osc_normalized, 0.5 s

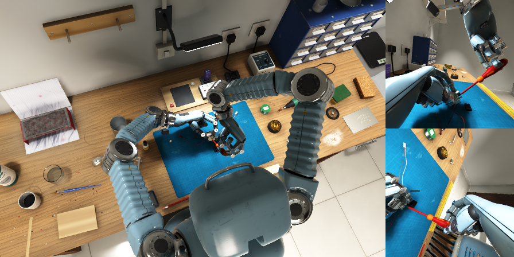R 334 -142 152, -34 65 -68, -55 -72 -42, 15, tips 16 72 126, 25 103 127, 7 103 127, -10 65 57, -22 62 51. L 444 -136 52, -72 -28 -63, -19 96 -20, 16, tips 15 -73 127, 27 -104 128, 8 -106 127, -9 -64 58, -22 -62 51. Camera 100 156 1187, 32 -19 -93, -34 -94 8

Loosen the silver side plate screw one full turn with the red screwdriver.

[0.012, 0.000, -0.009, 0.000, 0.000, 0.000, 0.99, 0.000, 0.000, 0.000, 0.000, 0.000, 0.000, 0.000, 0.000, 0.000, 0.000, 0.000, 0.000, 0.000, 0.000, 0.000, 0.000, 0.000, 0.000, 0.000, 0.000, 0.000, 0.97, 0.000, 0.000, 0.000, 0.000, 0.000, 0.000, 0.000, 0.000, 0.000, 0.000, 0.000, 0.000, 0.000, 0.000, 0.000]
